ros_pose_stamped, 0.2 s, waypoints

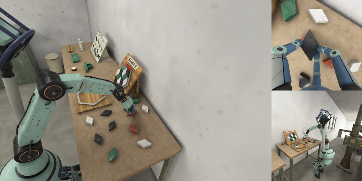R 579 83 82, 43 3 -90, -7 -100 -6, 33, tips 0 -53 147, 7 6 147, -10 6 148. Base. Camera 278 -595 871, 33 70 -63, 91 -41 3
pose: {position: {x: 0.5790, y: 0.0830, z: 0.0823}, orientation: {x: -0.975, y: 0.040, z: -0.220, w: 0.023}}
gripper: {position: 0.0329}
thumb: {thumb_x: 0.0000, thumb_y: -0.0526, thumb_z: 0.1471}
index: {index_x: 0.0068, index_y: 0.0059, index_z: 0.1471}
middle: {middle_x: -0.0101, middle_y: 0.0059, middle_z: 0.1478}
base: {forward: 0.0000, left: 0.0000, turn_left: 0.000}

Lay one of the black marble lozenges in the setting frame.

pose: {position: {x: 0.5491, y: 0.1348, z: 0.0833}, orientation: {x: -0.976, y: -0.002, z: -0.215, w: 0.035}}
gripper: {position: 0.0175}
thumb: {thumb_x: 0.0000, thumb_y: -0.0434, thumb_z: 0.1467}
index: {index_x: 0.0048, index_y: 0.0006, index_z: 0.1452}
middle: {middle_x: -0.0088, middle_y: 0.0009, middle_z: 0.1462}
base: {forward: 0.0000, left: 0.0001, turn_left: 0.000}
